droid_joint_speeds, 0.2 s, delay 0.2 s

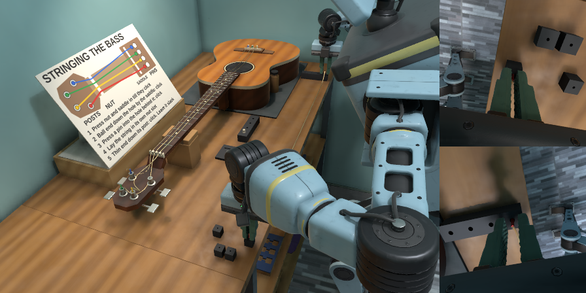R joints 135 102 -108 131 -97 91 119, 317 -469 36, -1 -5 -100, -100 0 1, 15. L joints 115 99 -91 135 -95 85 126, 317 433 32, 0 2 -100, 100 0 0, 6. Torso joints 364. Base. Camera 114 939 676, 37 -72 -59, -91 -40 -8

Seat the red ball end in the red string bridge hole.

[0.00, 0.00, 0.00, 0.00, 0.00, 0.00, 0.00, 1.00, 0.00, 0.00, 0.00, 0.00, 0.00, 0.00, 0.00, 1.00, 0.000, 0.000, 0.000, 0.00]
